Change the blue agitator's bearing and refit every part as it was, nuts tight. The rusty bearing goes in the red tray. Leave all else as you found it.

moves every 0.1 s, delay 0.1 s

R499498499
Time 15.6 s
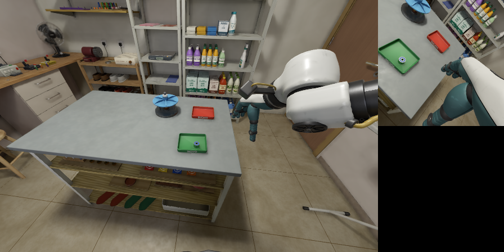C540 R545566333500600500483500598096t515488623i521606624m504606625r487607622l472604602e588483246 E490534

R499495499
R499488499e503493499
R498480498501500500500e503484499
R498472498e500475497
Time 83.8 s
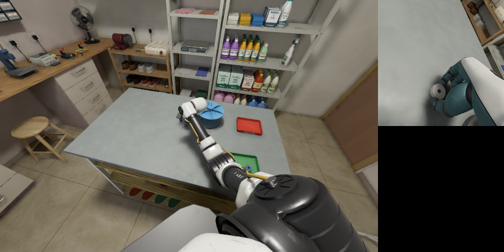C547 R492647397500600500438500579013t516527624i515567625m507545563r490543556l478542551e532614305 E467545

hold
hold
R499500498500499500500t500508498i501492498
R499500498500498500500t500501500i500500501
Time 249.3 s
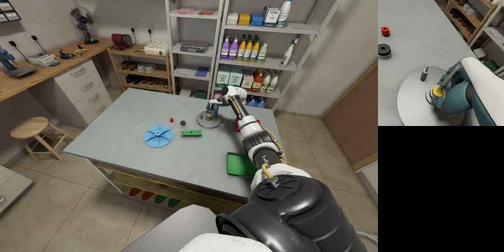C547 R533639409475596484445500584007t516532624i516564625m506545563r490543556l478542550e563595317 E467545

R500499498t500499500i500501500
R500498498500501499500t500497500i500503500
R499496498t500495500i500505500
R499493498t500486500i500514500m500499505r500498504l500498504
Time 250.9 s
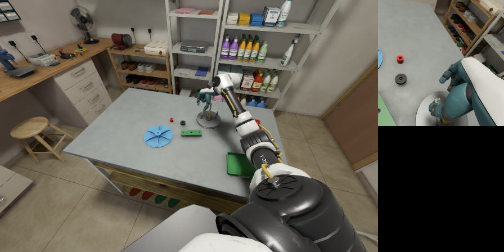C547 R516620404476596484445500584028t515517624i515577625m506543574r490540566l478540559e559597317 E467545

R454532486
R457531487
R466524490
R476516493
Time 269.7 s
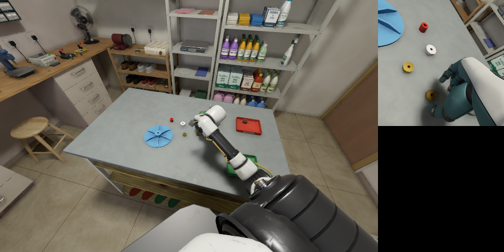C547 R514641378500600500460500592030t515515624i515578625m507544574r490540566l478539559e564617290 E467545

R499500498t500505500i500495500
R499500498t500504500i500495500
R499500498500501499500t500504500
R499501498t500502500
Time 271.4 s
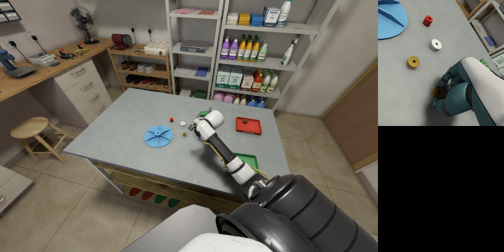C547 R514647377500600500461500592011t515528625i516565625m507544574r490540566l479539559e561620288 E467545

Rt500506499i500496500
Ri500497499
Rt501510497i501492497m500500498r500500498l500500498
Rt502514496i502488496m500500497r500500497
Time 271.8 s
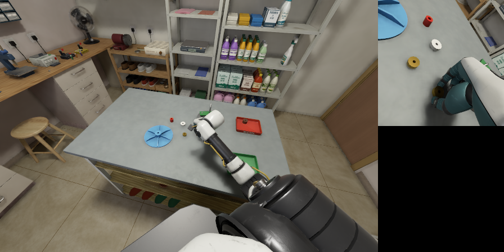C547 R514647377500600500461500592009t515530625i515564625m507544574r490540566l479539559e561620288 E467545

Rm500500497r500500497l500500497
Rt501514496m500500497r500500497
Ri501488497m500500497r500500497l501500498
Rm500500497r500500497l501501498
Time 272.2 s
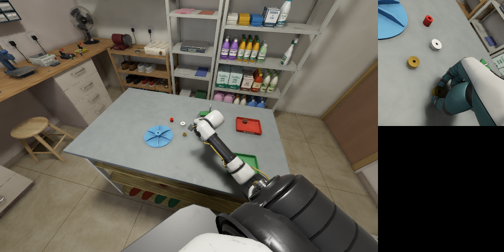C547 R514647377500600500461500592008t515531625i516563625m507544570r490540562l479539556e561620288 E467545

hold
R500494499i502488496m500500497r500500497l500500498
R500485499
R499471500m500500497r500501497l500500498
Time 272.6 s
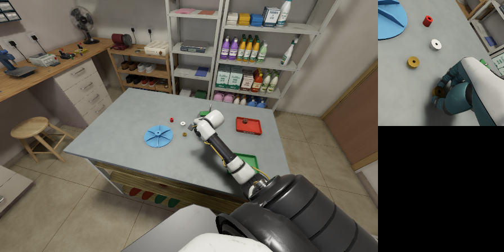C547 R514646377500600500461500592008t515531625i515563625m507544567r490540559l479540554e562620287 E467545

R499457500
R499448500m500500497l500501498
R500445499
R503443503t502514496m500501498r499501499l500501499
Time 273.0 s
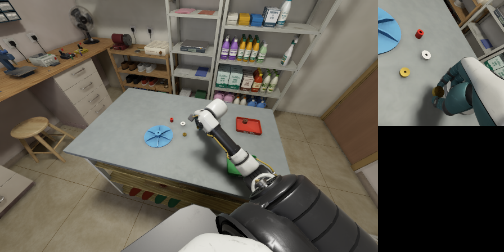C547 R514629377500600500461500592008t515531625i515563625m507544564r491541557l479541552e565615293 E467545

R508445508
R513452514500496500500
R518463520500490500500r500502499
R522474524500485500500
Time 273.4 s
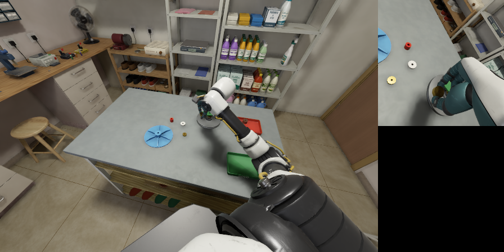C547 R518609381501600500458500591008t515531624i515563625m507545562r490542556l478541551e571603305 E467545

R525482526500483501500
R526489527500482501500
R527494528500481501500
R527497528500481500500
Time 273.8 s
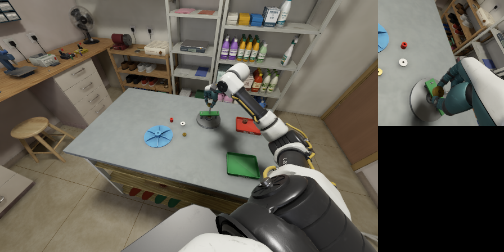C547 R528604392500600500437500578008t515531624i515563625m507545562r490543556l478541551e582587310 E467545

R526500528501481500500
R525506527501482500500
R524514525501483500500
R520525520500487499500
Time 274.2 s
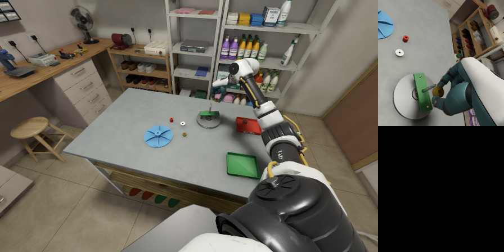C547 R539605404500600500420500560008t515531624i515563625m507545562r490543556l478541551e576584317 E467545

R514537513500493499500
R507539506
R503532501
R501518499
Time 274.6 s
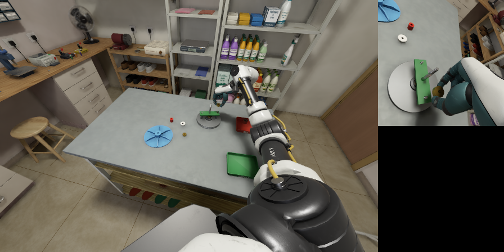C547 R544620409500600499414500552008t515531624i515563625m507545562r490543556l478541551e567585321 E467545

R500506498
hold
hold
hold
R500505498
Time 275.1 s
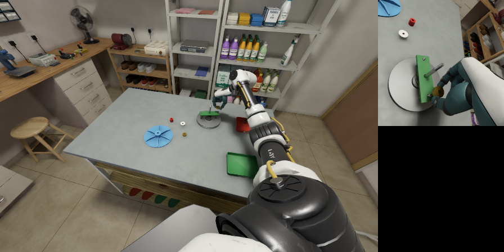C547 R544623409500600500415500552008t515531624i515563625m507545562r490543556l478541551e567587320 E467545

R500511498
R500512497
R500507498
R500505498
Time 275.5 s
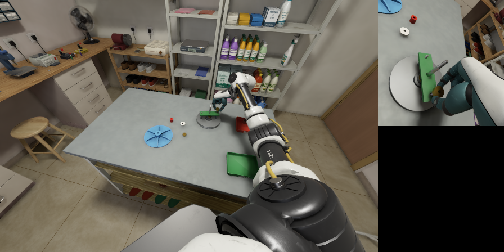C547 R544627409500600500415500552008t515531624i515563625m507545562r490543556l478541551e566588320 E467545

R500504498
R500502498
hold
hold
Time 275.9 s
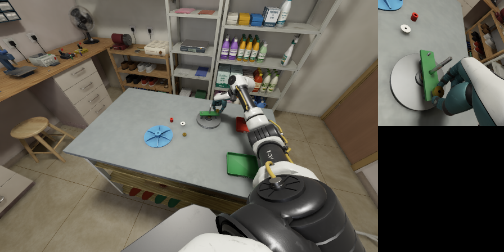C547 R544630409500600500415500552008t515531624i515563625m507545562r490543556l478541551e566589319 E467545

hold
R499500498t503517495i502485495
R499502498500501500500i502484495
R500502498500504500500t503518494
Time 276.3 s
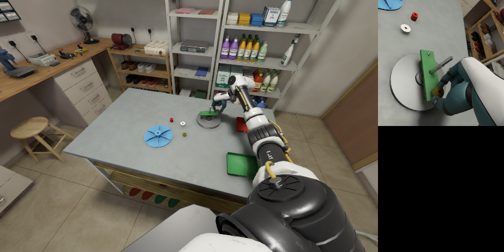C547 R544630409500600500415500552008t515531625i515563625m507545562r490543556l478541551e566589319 E467545

R499499499501509500500
R500499499501520500500
R499499499500531500500
R499499498500539500500
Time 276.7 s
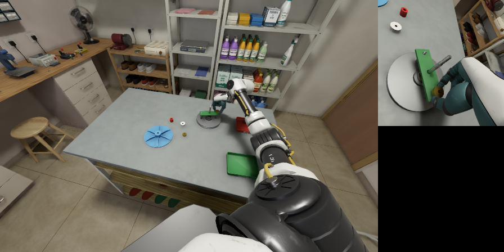C547 R544631409500600500426500567008t516531624i515563625m507545562r490543556l478541551e569591317 E467545

R499499499500542500500
R499499499501545500500
R499498499501548500500
R499498499500552500500
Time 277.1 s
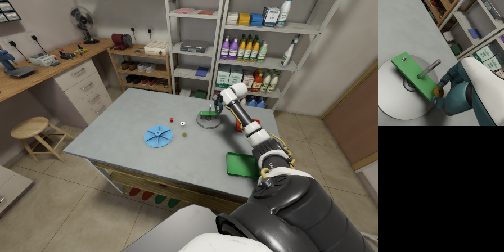C547 R544631409500600500476500597008t515531624i515563625m507545562r490543556l478541551e571598310 E467545

R499498499500555500500
R499498499500556500500
R499498499500556499500
R499498499500556499500
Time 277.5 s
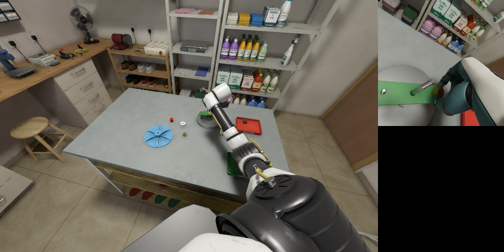C547 R545631409499600500549500587008t515531624i515563625m507545562r490543556l478541551e554606311 E467545

R499498498499554499500
R499497498499547499500
R499497498500529499500
R499497498500511499500
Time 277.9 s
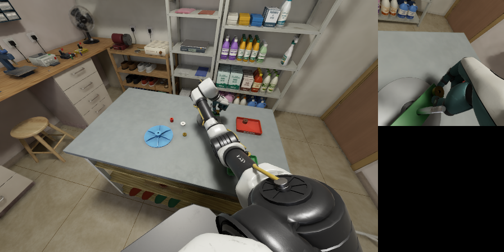C547 R545631409500600500593500536008t515531624i515563625m507545562r490543556l478541551e534599320 E467545

hold
hold
R501498498500496500500t502511497i502489497
R501498498500491500500t500503499i500497499
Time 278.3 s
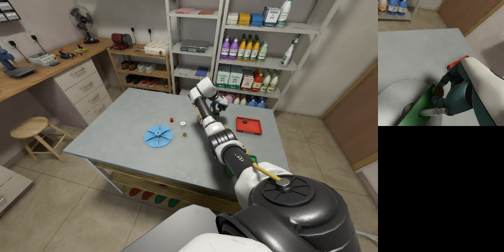C547 R545631409500600500595500532008t515531624i515563625m507545562r490543556l478541551e531597321 E467545

R502497499500480500500t500499500i500502500
R501497499500468500500t499497500i500504500
R501498499500455500500t499496500i500505500
R501497499500447500500i500503500
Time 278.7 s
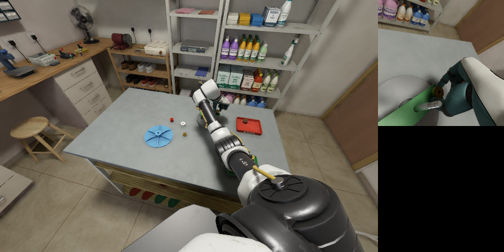C547 R545630409500600500579500561013t516527625i515566625m507545562r490543556l478541551e538602317 E467545

R501497499500442500500
R500497498500441500500t500499500m500499503r500498502l500499502
R499498498500443501500m500498507r500499504l500499503
R498498499500445501500m500498508r500498507l501497504
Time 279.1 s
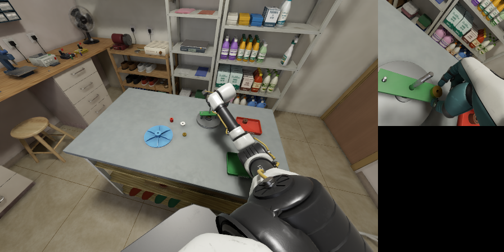C547 R545630409501600500512500599016t515525625i515568625m507544564r490542557l478541552e560604310 E467545

R499497499500449501500m499499507l501499505
R499497499500453501500r500500504
R500498499500455501500r500500502l500500503
R500498500500457501500m500501502r500500502
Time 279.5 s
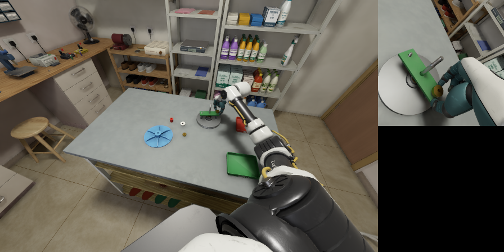C547 R545630409501600500446501584015t515525625i515568625m506543572r490541563l479539557e572595311 E467545

R500499500500458501500l500500502
R498498499501464501500r500500502
R497498497501478500500m500500501r500499501
Rm500500501r500499501
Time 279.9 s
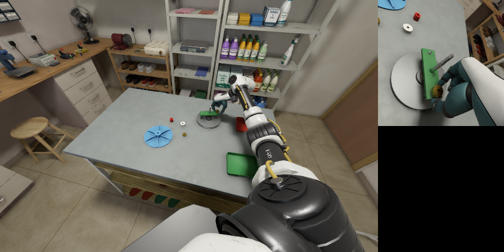C547 R545631409500600500411499545016t515525625i515568625m506543573r490541565l479539559e565588320 E467545

hold
R501497498
Rt500504500i500497500
R499498499500503500500t500506500i500495500
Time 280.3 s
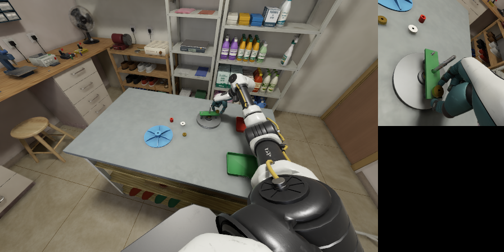C547 R545631409500600500410500543015t515525625i515568625m506543574r490540566l479539560e563587322 E467545

R499498498500508500500i500495500
R500498498500518500500t500505500i500495500
R500498498500529500500t500501500i500499500
R500498498500538500500t501507498i501493498m500500499r500500499l500500499
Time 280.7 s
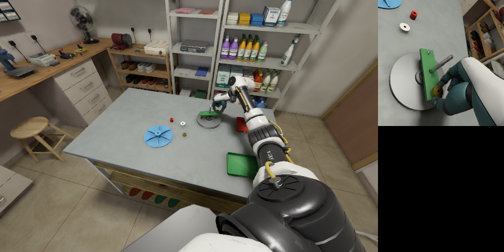C547 R545631409500600500418500557009t514530625i515564626m506543574r490540566l479539560e566589319 E467545

R500498498500542500500t502513496i502487496m500500497r500500497l501500497
R499498498501544500500t502517494i502482494
R499498498501546500500m500500497r500500497
R499498499501548501500t502517495i503482494m500500497r500500497l501500498
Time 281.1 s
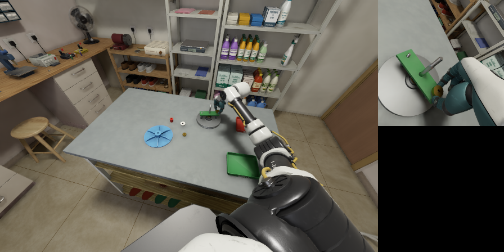C547 R545631409501600500463500593007t515531624i515563625m506543572r490540563l479539557e572596311 E467545

R499498499500551501500m500500497l501500498
R499497499500555500500m500500497r500500497l500500498
R499498499499558499500t502518494m500500497r500500497l500500498
R499498499499559499500
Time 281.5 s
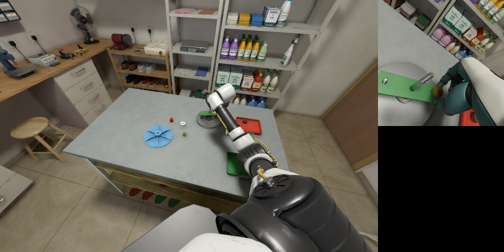C547 R545631409499600500534500594007t514531624i516562625m506544568r490540560l479539555e560605310 E467545

R499498499500558499500i502484494m500500497r500501497l500501498
R499497498500556499500
R499497498500542499500
R499497498499522500500t505519494m500501498r499501499l500501499
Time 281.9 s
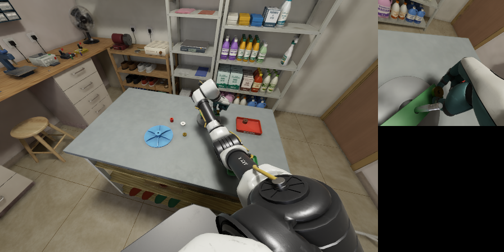C547 R545631409500600501591500543007t513530624i515562625m507544565r491541557l479540552e536601318 E467545

R500497498499507500500
hold
Rr500502499l500501499
Rt502514496i502488496r500501499
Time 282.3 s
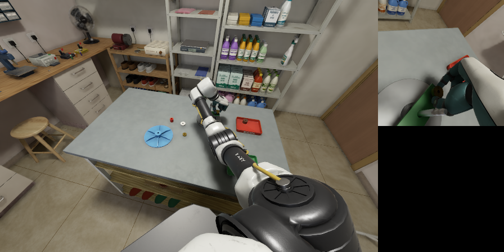C547 R545631409500600500595500532008t515530624i515562625m507545563r490541557l478541552e531597321 E467545

R500497499500496500500t501505499i501496499r500499500l501500500
R500497499500491500500t500499500i500501500r500499501l500499501
R501497499500480500500t500497500i500503500
R500497499500468500500t500495500i500505500
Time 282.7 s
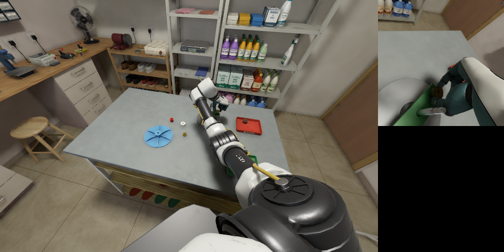C547 R545631409500600500592500540010t515529625i515564625m507545563r490541557l478541552e533599320 E467545

R501498499500455500500i500504500
R501498499500446500500i500502500
R500497498500443501500m500499504r500500502l501499502
R499497498500442501500i499501500m500499507r500499504l501499504
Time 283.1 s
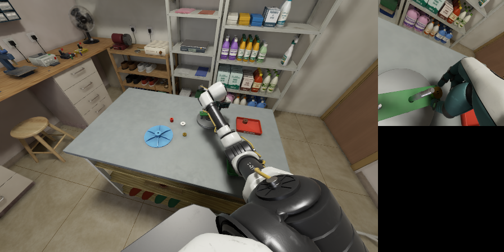C547 R546630409501600500550500587016t514524625i515568625m507545563r490541557l478541552e548605313 E467545

R498498499500443501500i500501500m500498507r500499503l501499503
R499498499500445501500t501501500m500498504r500499506l501498503
R499498499500449501500m500499503l501499503
R500498499500454501500r500500504
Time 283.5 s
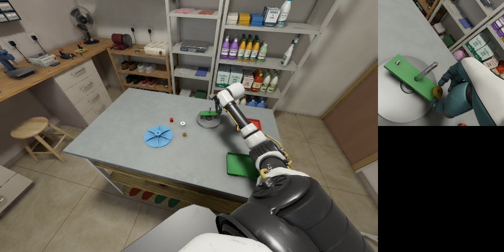C547 R545630409501600500475500597015t515525625i515569625m507542571r490540563l479539556e569600309 E467545

R499499499500456501500
R500498500500458501500m500501502r500500501l500500501
R500499499500458501500r500500501l500500501
R499498498500464501500
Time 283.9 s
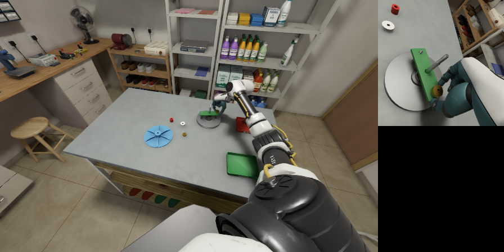C547 R545630409500600500424500565015t515525625i515569625m507542573r490540565l479539558e570592315 E467545

R498498498500479500500m499501501l500501501
hold
Rm500501501
R501498497501500500500
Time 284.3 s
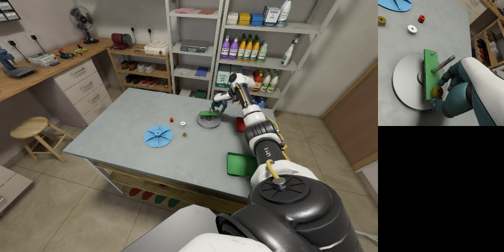C547 R545631409500600500410500543016t515525625i515569625m506543574r490540566l479539559e563586322 E467545

R500498498
hold
Rt500505500i500497500
R499498498500503500500t500506500i500496500
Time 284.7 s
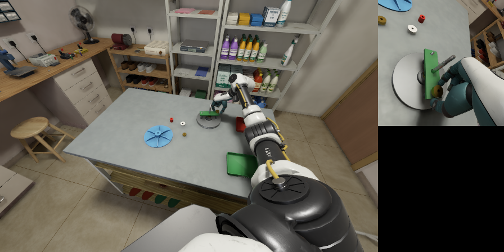C547 R545631409500600500410500543016t515525625i515569625m507544574r490540566l479539560e563587322 E467545

R499498497500508500500t500506500i500496500
R500498497500518500500t500503500i500495500
R500498498500529500500t500500499i500495500
R500498498500537500500t501506498i500495499m500500499
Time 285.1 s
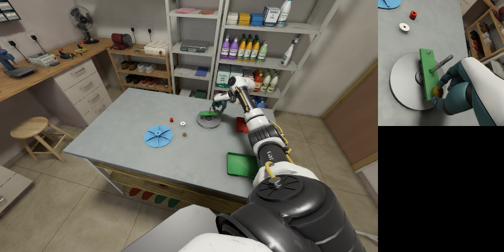C547 R545631409500600500418500558009t515530625i515565626m507544574r490540566l479539560e567589319 E467545

R499498498500541500500t501513496i501490496m500500497r500500497l500500498
R499498498500543500500t502519494i503484494
R499498498500546500500m500500497r500500497l501500497
R499497498501548500500t502517495m500500497r500500497
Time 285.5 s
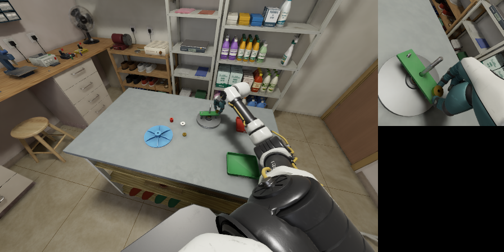C547 R545631409500600499463501593007t515532624i516564625m507544572r490540563l478539558e572596311 E467545

R499497499501552500500m500500497r500500497l501501498
R499497499500556500500m500500497r500500497l500500498
R499497499500559500500
R499497499500559499500t503517495i501485495m500500497r500500497l500500498
